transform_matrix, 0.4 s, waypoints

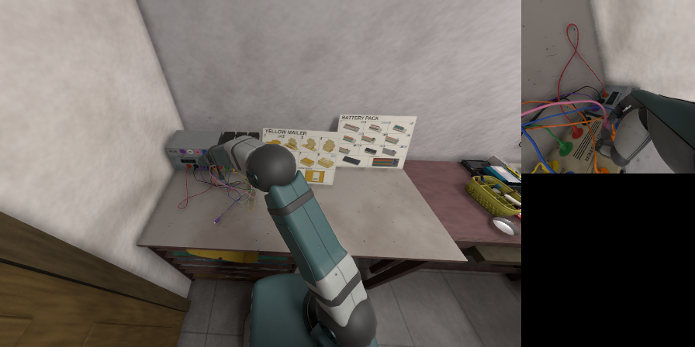R 639 438 150, 65 -15 -74, 11 99 -11, 5, tips 19 33 107, 18 60 108, 6 45 63. Base. Camera 19 176 757, 68 3 -74, 4 -100 0
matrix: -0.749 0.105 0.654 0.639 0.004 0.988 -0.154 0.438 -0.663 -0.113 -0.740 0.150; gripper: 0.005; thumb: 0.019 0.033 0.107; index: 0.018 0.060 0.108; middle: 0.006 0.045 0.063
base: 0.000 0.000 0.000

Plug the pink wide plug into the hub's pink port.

matrix: -0.714 0.024 0.700 0.676 -0.050 0.995 -0.085 0.535 -0.699 -0.096 -0.709 0.154; gripper: 0.000; thumb: 0.020 0.049 0.098; index: 0.021 0.046 0.100; middle: 0.006 0.045 0.062
base: 0.000 0.000 -0.001
